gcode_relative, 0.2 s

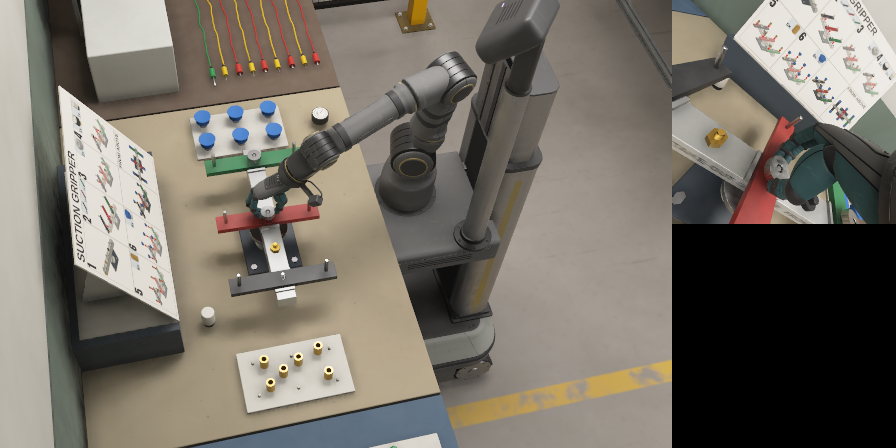R 420 123 938, 0 0 -100, 98 -18 0, 22, tips 9 22 104, 20 56 105, 7 56 105. Base. Camera 602 1211 2491, -17 -54 -82, -97 23 5

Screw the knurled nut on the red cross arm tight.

G91 G1 X-0.1 Y0.0 Z0.8 A0.0 B0.0 C0.0 S7.8
M100 (thumb) -8.5 -19.8 8.6
M100 (index) 1.8 11.3 4.2
M100 (middle) 0.9 9.7 4.3
